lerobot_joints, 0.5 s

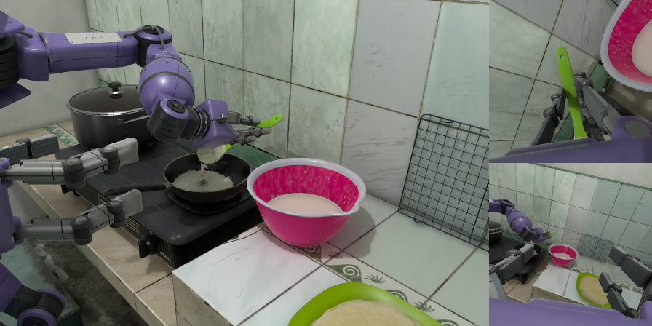R joints 37 51 50 117 -65 76 -31, 522 -306 1116, 56 82 -7, 83 -56 2, 128. L joints 107 65 -83 118 -161 114 63, 683 255 926, 69 65 -32, 24 -62 -75, 20. Torso joints 314. Camera 698 -708 1313, -4 89 -45, 100 4 0
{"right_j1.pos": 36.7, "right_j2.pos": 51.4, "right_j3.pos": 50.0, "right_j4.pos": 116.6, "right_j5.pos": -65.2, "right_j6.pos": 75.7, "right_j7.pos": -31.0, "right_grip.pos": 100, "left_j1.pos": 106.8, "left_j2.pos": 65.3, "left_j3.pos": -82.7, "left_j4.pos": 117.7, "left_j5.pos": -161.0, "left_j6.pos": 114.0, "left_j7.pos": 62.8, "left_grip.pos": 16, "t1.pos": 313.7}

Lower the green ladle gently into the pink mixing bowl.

{"right_j1.pos": 36.4, "right_j2.pos": 51.3, "right_j3.pos": 49.8, "right_j4.pos": 116.4, "right_j5.pos": -65.1, "right_j6.pos": 75.6, "right_j7.pos": -31.4, "right_grip.pos": 100, "left_j1.pos": 134.7, "left_j2.pos": 48.6, "left_j3.pos": -127.6, "left_j4.pos": 113.3, "left_j5.pos": -142.9, "left_j6.pos": 115.0, "left_j7.pos": 94.6, "left_grip.pos": 0, "t1.pos": 315.5}
